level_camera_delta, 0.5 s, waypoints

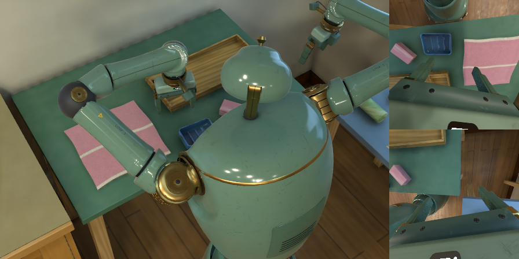R 410 1157 1225, -22 98 1, 69 15 71, 110. L -43 1149 979, 1 100 0, -97 1 -25, 91. Base. Camera 2169, 1 79 61, 100 -1 0

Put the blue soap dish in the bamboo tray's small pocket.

R412554477503462504500 L395533476499554501481 B500500500
